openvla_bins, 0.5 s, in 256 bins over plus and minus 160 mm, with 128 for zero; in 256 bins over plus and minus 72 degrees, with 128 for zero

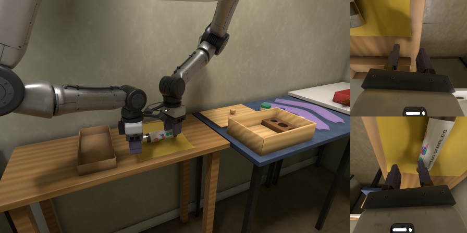R -10 50 827, 0 91 41, -64 -31 70, 41. L -135 102 714, 0 91 41, 22 40 -89, 41. Base. Camera 1203, 0 -91 -41

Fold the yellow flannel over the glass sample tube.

180 155 114 128 103 117 112 141 143 140 128 160 142 111 128 128 128
